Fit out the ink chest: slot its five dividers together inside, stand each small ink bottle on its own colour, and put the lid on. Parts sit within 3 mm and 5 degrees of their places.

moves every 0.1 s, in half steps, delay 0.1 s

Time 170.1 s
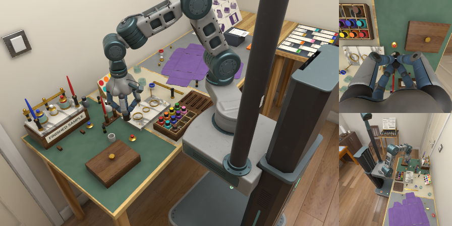C542 R453665442499600500401499488015t500484657i518500656m500518657r484500657e515571460

R610504525
R610504525
R610504525
R608510525
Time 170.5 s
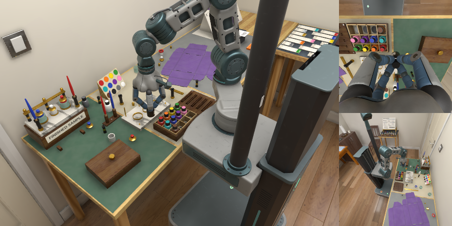C542 R477666448499600500401499488015t500484657i518500656m500518657r484500657e536566465

R606516525e592494507
R596528522
R583538518
R551542513
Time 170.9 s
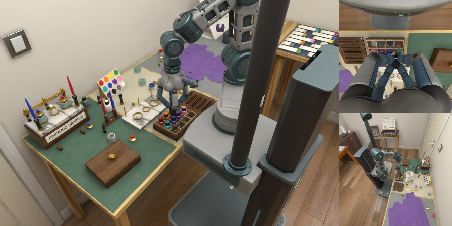C542 R499670452499600500401499488015t500484657i518500656m500518657r484500657e555564467

R527538507
R512528501
R504520500
R500512500
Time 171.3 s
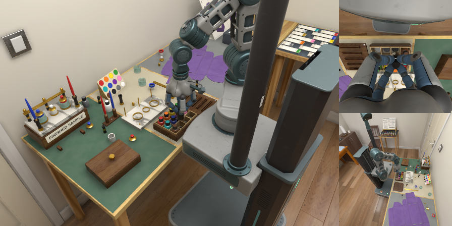C542 R504678454500600500401500488015t500484657i518500656m500518657r484500657e557564467

Re499504490
hold
R500500500
hold
